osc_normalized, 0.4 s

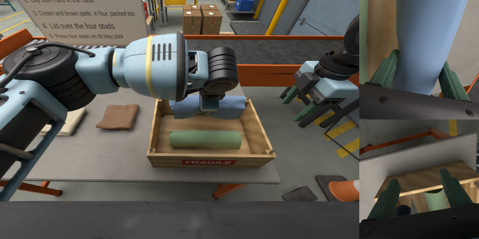R 457 -342 189, -1 0 -100, -100 2 1, 60. L 530 -85 137, 44 -1 -90, 90 -1 44, 56. Base. Head 0 53. Camera 197 0 479, 60 0 -80, 0 -100 0

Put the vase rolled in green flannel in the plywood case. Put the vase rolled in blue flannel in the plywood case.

[0.000, 0.000, 0.000, 0.000, 0.000, 0.000, -0.10, 0.003, -0.002, -0.171, 0.001, -0.040, 0.002, 0.08, 0.000, 0.000, 0.000, 0.000, 0.000]
